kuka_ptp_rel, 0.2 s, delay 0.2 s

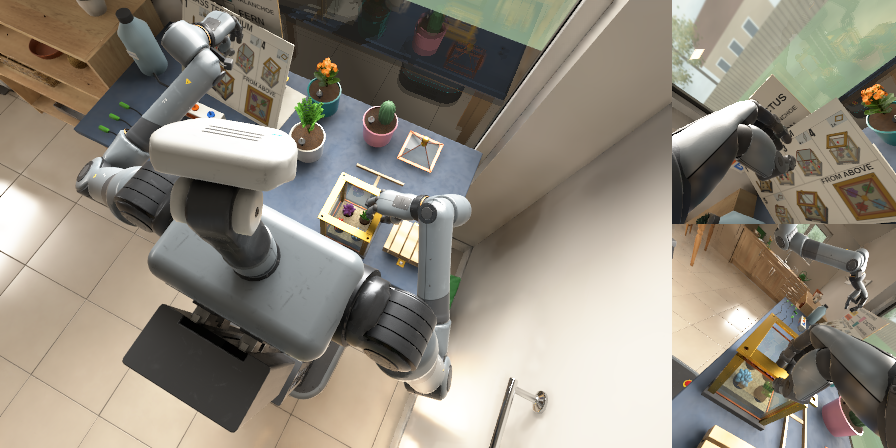R joints -8 28 -12 134 72 -89 -55, 357 -103 1024, 2 22 -98, -7 97 21, 15, tips 17 32 123, 25 63 125, 6 63 125, -14 43 57. L joints -7 53 10 123 27 -61 29, 553 450 1172, 32 15 -94, -93 -13 -34, 18, tips 16 -30 123, 25 -64 124, 6 -64 125, -13 -40 66. Torso joints 817. Base. Camera -15 -147 1924, 31 14 -94, 47 -88 3

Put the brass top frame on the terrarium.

R: PTP_REL {A1 -0.06, A2 -0.01, A3 -0.09, A4 -0.02, A5 -0.09, A6 0.08, A7 -0.06}
R: GRIP(0.6)
L: GRIP(18.1)
